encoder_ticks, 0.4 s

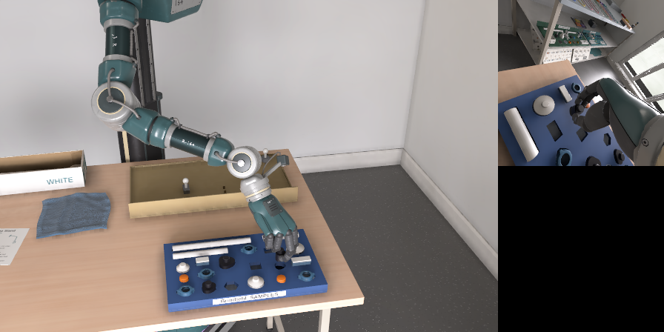R joints 22 36 -34 72 17 -47 46, 587 -310 802, 0 1 -100, 95 -31 0, 18, tips 15 30 124, 24 63 125, 6 62 125, -10 43 56, -22 42 51. Torso joints 841. Base. Camera 1059 -1209 1600, -46 74 -49, 85 52 0
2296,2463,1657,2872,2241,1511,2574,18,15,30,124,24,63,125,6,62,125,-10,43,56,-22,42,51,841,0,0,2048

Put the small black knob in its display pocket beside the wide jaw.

2300,2448,1654,2832,2232,1541,2571,3,16,41,121,23,58,124,6,57,124,-11,42,56,-22,42,51,841,0,0,2048
